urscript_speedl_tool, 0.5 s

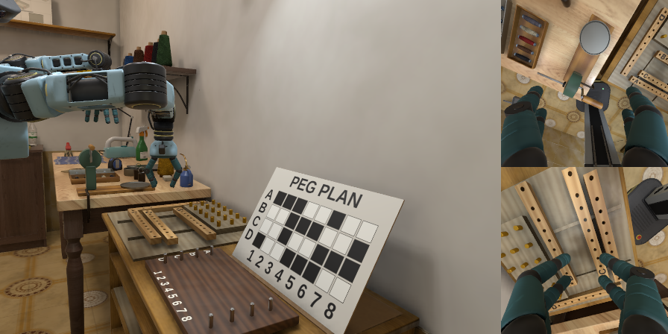R -267 224 1073, 0 100 0, -98 0 -19, 39, tips 19 -27 131, 19 29 132, -19 29 132, -19 -29 132. L -572 43 1338, 0 100 0, 84 0 -55, 112, tips 19 66 131, 19 -66 131, -19 -66 131, -19 66 131. Base. Camera 383, 1 15 99, 100 -4 0

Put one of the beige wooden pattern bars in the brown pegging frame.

speedl(in_tool([0.035, 0.033, 0.130, 0.00, 0.00, -0.52]), a=5) # right
rq_move(172) # right
set_thumb([0.000, 0.001, 0.000]) # right
set_index([0.000, -0.005, 0.000]) # right
set_middle([0.000, -0.005, 0.000]) # right
set_ring([0.000, 0.005, 0.000]) # right
speedl(in_tool([0.000, 0.000, 0.000, 0.00, 0.00, 0.00]), a=5) # left
rq_move(0) # left
set_thumb([0.000, 0.000, 0.000]) # left
set_index([0.000, 0.000, 0.000]) # left
set_middle([0.000, 0.000, 0.000]) # left
set_ring([0.000, 0.000, 0.000]) # left
set_base([0.000, 0.000, 0.000])
